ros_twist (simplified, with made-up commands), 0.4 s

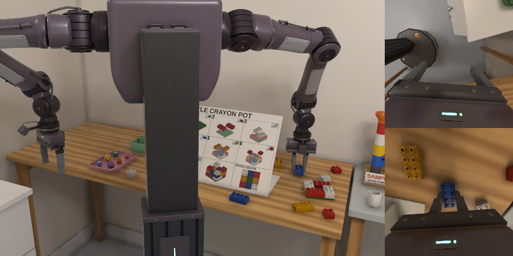R 297 -567 29, 0 0 -100, -28 -96 0, 30. L 233 366 134, 0 0 -100, 82 57 0, 110. Base. Camera -1033 104 663, 94 -16 -31, -17 -99 1

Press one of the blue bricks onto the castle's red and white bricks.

right_twist: {linear: {x: -0.078, y: -0.003, z: 0.107}, angular: {x: 0.00, y: -0.01, z: -0.71}}
right_gripper: {position: 0.020}
left_twist: {linear: {x: -0.002, y: 0.000, z: 0.000}, angular: {x: 0.00, y: 0.00, z: 0.00}}
left_gripper: {position: 0.110}
cmd_vel: {linear: {x: 0.000, y: 0.000}, angular: {z: 0.000}}
